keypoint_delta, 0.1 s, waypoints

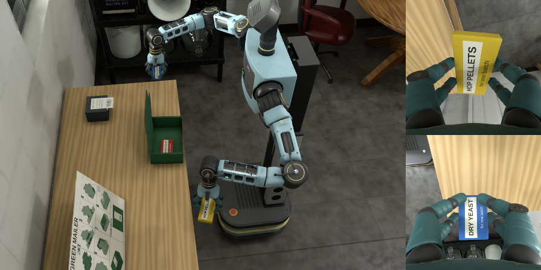R -235 1454 1613, -4 99 -11, -100 -5 -5, 14, tips 19 -17 128, 19 13 128, -19 30 131, -19 -31 131. L 29 1447 824, -1 98 -18, 99 -1 -12, 53, tips 18 36 131, 19 -33 131, -19 -36 131, -19 33 131. Base. Camera 2395, 0 77 64, 100 -1 0

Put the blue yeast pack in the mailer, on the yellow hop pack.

R515504469498499506507501507t500500500i500500500m500484496r500516497 L487503527482500501513500507t500493499i500511498m500513498r500490498 B500500499
